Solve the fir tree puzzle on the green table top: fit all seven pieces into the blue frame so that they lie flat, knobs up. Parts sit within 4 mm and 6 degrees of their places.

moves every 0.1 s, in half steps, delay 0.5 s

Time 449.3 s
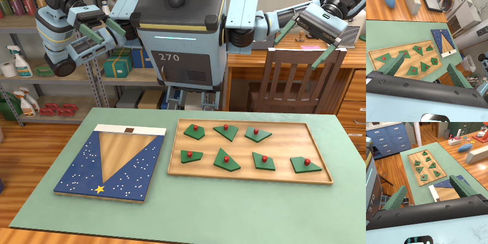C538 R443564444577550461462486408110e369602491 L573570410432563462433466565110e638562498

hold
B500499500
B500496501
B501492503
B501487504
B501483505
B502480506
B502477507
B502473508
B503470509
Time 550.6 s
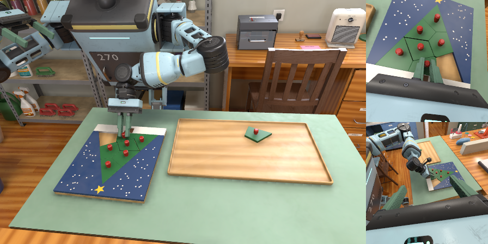C538 R384564445582550473477486404110e304602480 L442641413492577436401499512024e522583444

L506450499500494500500e500466502
L516436498500484500500e500458502
L548442500500474500500e522468513
L583462501500468500500e544482526
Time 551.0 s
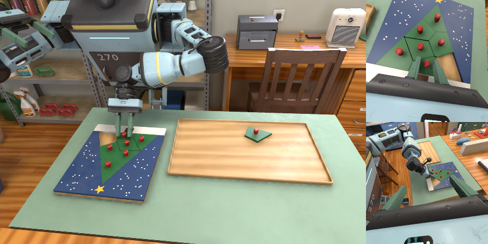C538 R384564445582550473477486404110e304602480 L443640413492577436401500512032e522582444

L597478501500466500500e555488533
L597494501502464500500e549500532
L593498502500462500500e549502532
L591500502500462500500e545504532
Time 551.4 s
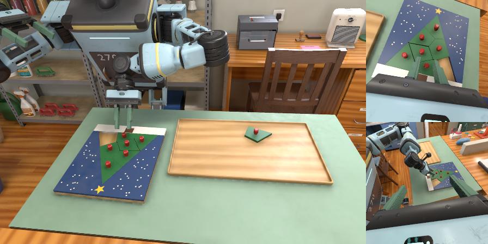C538 R384564445582550473477486404110e304603480 L445629413497577436400499505032e525575445

L587498500500464498500e540502531
L587500502500464498500e536502531
L587502502500464500500
L583500501500464500500
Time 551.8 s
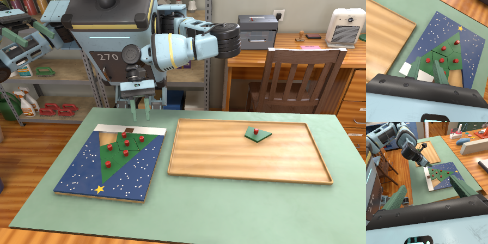C538 R384564445582550473477486404110e304603480 L466625414513577438403499478032e536574453

L583500501500464500500
L583500503502464498500
L583500503502464498500
L581500503500464500500
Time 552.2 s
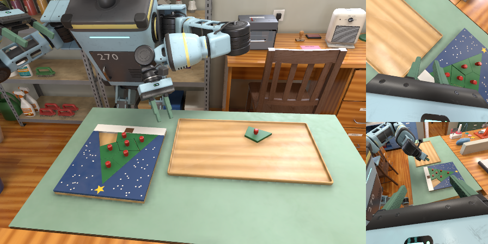C538 R384564445582550473477486404110e304602481 L486625414530577443412499452032e545575460

L583500503500464500500
L585500503500464500500e522500531
L585500503500464498500e520498530
L587500502500464498500
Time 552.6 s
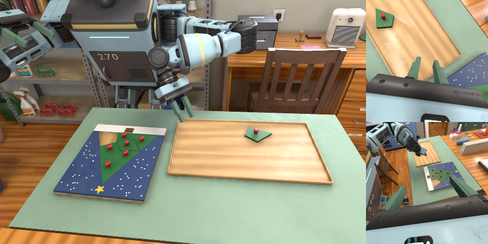C538 R384564445582550473477486404110e304602481 L504625415545577454429500430032e552577468

L589504502500464500500
L591510504500464500500
L593514504500464500500
L589518504500466498500
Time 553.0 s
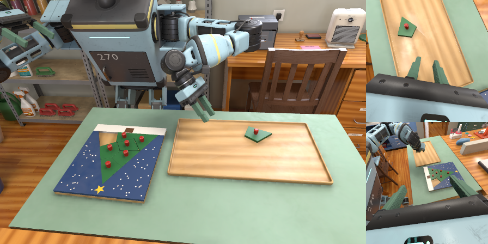C538 R384564445582550473477486404110e304603480 L523625415555577468451499413032e558577475

L575524504500472498500
L557530502498478500500
L532528500498486500500
L514524500500492498500
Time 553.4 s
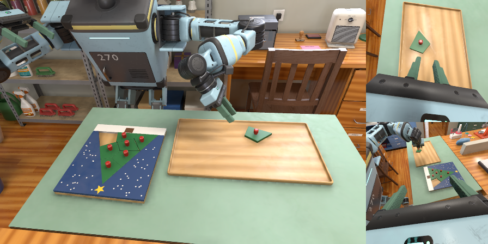C538 R384564445582550473477486404110e304602480 L543626416561577485477500403032e561580481

hold
L500504500
L498500500
hold
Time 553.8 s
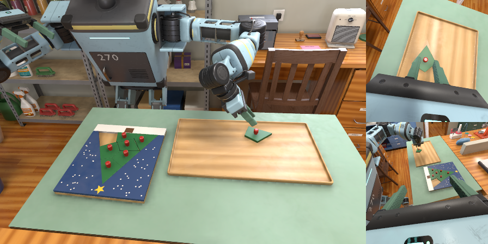C538 R384564445582550473477486404110e304602480 L558632416563577497497499400032e563582483

hold
hold
hold
L504514499
L508528501500498502500e500496498
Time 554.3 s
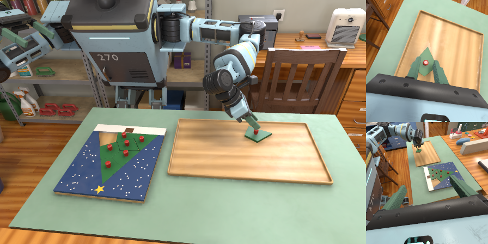C538 R384564445582550473477486404110e304602480 L559635416564577499499499400032e562582483

L510532501e500496500
L508526499e500502500
L504522499e500508500
L502514500
L502508500
L502504500
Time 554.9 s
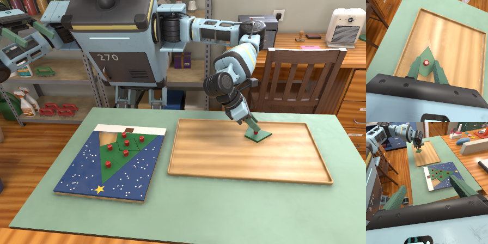C538 R384564445582550473477486404110e304602480 L560638416563577499500500400032e562582483

hold
hold
L500500500500500500468
hold
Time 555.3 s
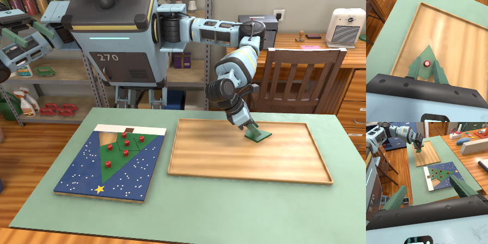C538 R384564445582550473477486404110e304602480 L561643416563577499500500400032e562583482

hold
hold
L500498500
L500488500
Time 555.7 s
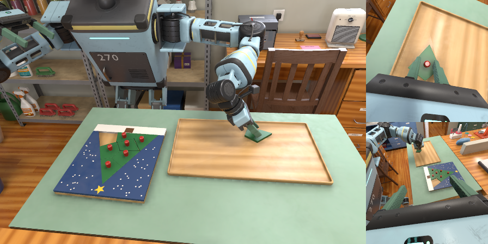C538 R384564445582550473477486404110e304602480 L561643416563577499500499400032e562583482

L500476500
L500466500
L500460500
L500464500
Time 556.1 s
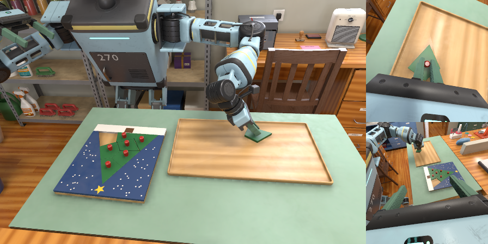C538 R384564445582550473477486404110e304603480 L561643416563577499500499400015e562583482

L500472500
hold
hold
L502500500
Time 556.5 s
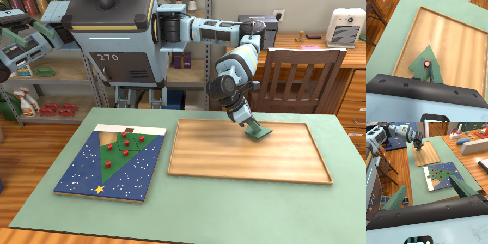C538 R384564445582550473477486404110e304603480 L561637416563578499499499400015e563582483

hold
L498498500500502500500
L492488499500508500500
L484480498500514500500
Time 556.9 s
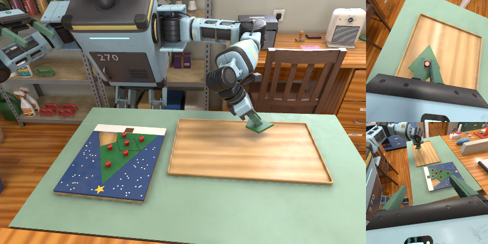C538 R384564445582550473477486404110e304603480 L561632416563578499499500400015e563581484

L469480498500522500500
L457484498500530500500
L451490498500534500500
L449494499500536500500
L449498499502538500500
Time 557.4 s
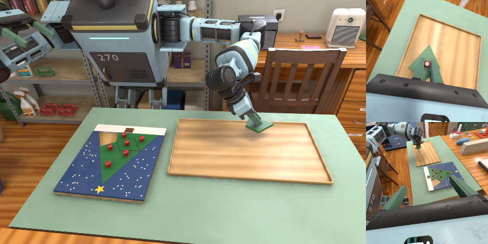C538 R384564445582550473477486404110e304602480 L559630416563577496494500400015e563581485

L449500497502538500500
L451500496500536500500
L451500498500538502500
L453502498500538502500
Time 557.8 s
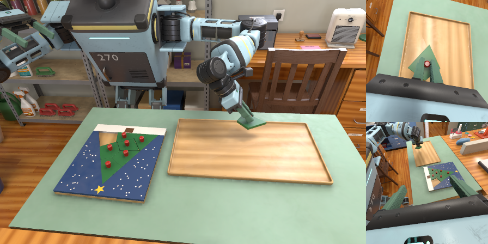C538 R384564445582550473477486404110e304603480 L551628416561577482473499404015e564581487

L453500498500538500500e505496509
L453500498500538500500e503494510
L453500498500536502500
L455502498500536502500
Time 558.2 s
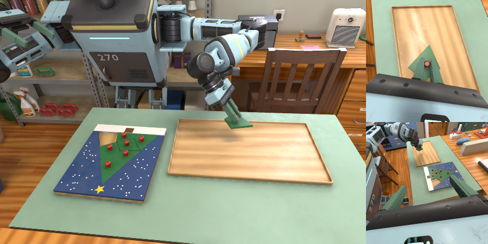C538 R384564445582550473477486404110e304603480 L539627415554577466447500415015e565581488

L455500498500538500500
L456500500500538500500
L458500500500536500500
L458500500500538500500
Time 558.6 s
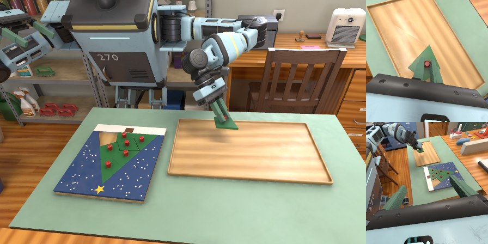C538 R384564445582550473477486404110e304602480 L529627415542577452425500434015e566581490

L458500500500538502500
L456500500500538502500
L457500498500536500500
L458500500500536500500
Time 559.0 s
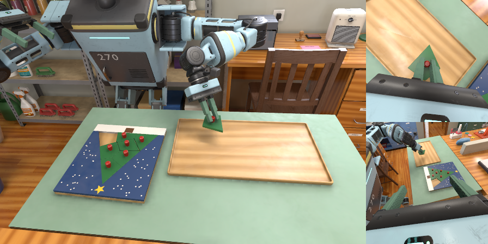C538 R384564445582550473477486404110e304602480 L519628415527577442409500458015e566581492

L458500500500538502500
L458500500498538502500
L460500499498538500500
L458500502500538500500
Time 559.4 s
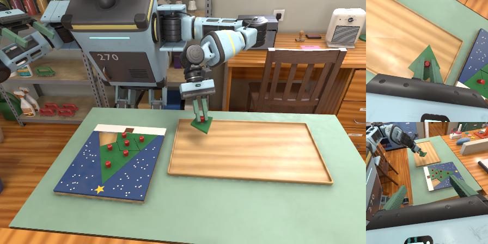C538 R384564445582550473477486404110e304602480 L510628415509577437401500486015e567582494

L458500502500538500500
L460500499500536500500
L460500499500536502500
L458500500500538502500
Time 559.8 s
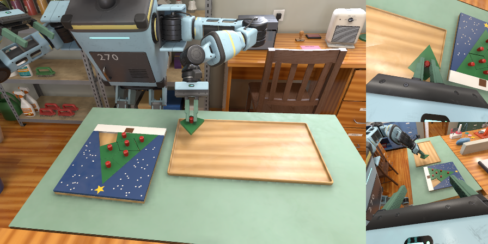C538 R384564445582550473477486404110e304602480 L500628414491577437401500514015e567582495

L460500501500538500500e495492480
L458500502500538500500e491490477
L458498500500536500500e493492477
L458500502500536500500e490492473
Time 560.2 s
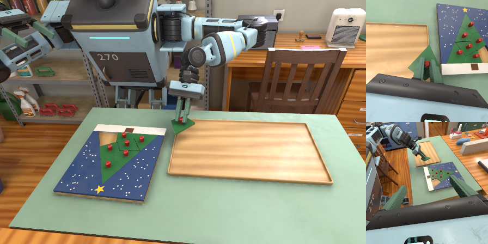C538 R384564445582550473477486404110e304602480 L490628414472577443411500545015e566582493

L460500501500538500500
L460500501500538502500
L458500502500538502500
L458500502500536500500
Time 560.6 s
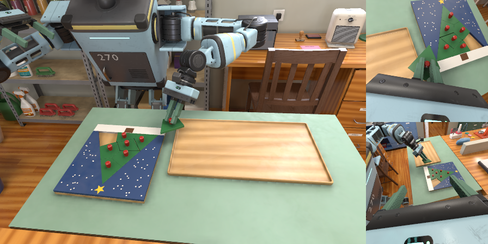C538 R384564445582550473477486404110e304602480 L481628415457577453427500568015e565580488

L458500502500536500500
L458500502500538500500
L458500502498538500500
L458502502500538500500
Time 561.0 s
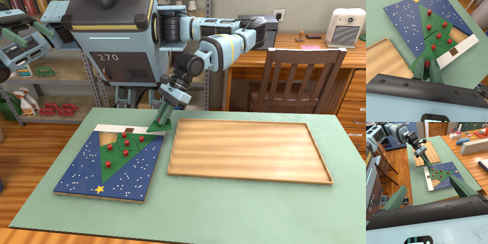C538 R384564445582550473477486404110e304602480 L473628415446577466446500584015e561579481

L456500502500538500500
L456500502500536500500
L456500500500536500500e462498457
L456500502500538500500e455502454
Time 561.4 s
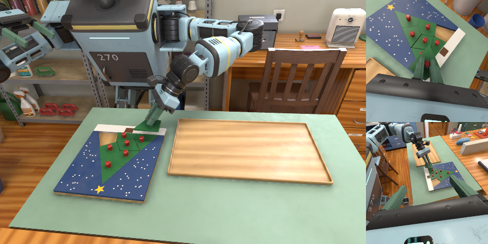C538 R384564445582550473477486404110e304602480 L463628415438577482473500596015e556579472

L456500502500538500500e451504454
L454500502500536500500e448504455
L452500500500536502500e444506455
L452504500500536500500e438508456
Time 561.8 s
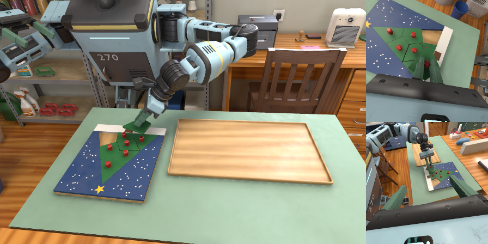C538 R384564445582550473477486404110e304602480 L454628416436577500501500600015e547579462

L450502501498538500500e432506457
L448504501498538500500
L450514503500536500500
L456518500500530500500
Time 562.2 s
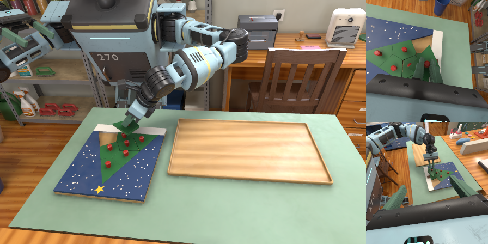C538 R384564445582550473477486404110e304603480 L443627416438577518529500596015e536581452

L466528501500524500500
L480534501500514500500
L494532501
L502524500
